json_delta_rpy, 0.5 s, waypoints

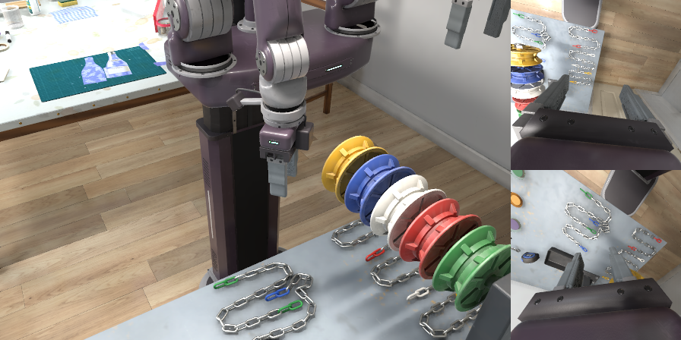R 338 -174 1080, 2 3 -100, -64 77 1, 48. L 354 214 1268, 0 0 -100, 0 100 0, 94. Base. Camera 847 -519 1568, -69 39 -61, 50 87 -1

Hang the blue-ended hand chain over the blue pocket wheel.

{"right": {"position": {"x": 43.7, "y": -20.0, "z": -128.9}, "rotation": {"roll": 0.9, "pitch": -2.2, "yaw": 28.2}, "grip": 0.36}, "left": {"position": {"x": 0.0, "y": -0.3, "z": 0.0}}, "base": {"forward": -0.1, "left": -0.1, "turn_left": 0.0}}
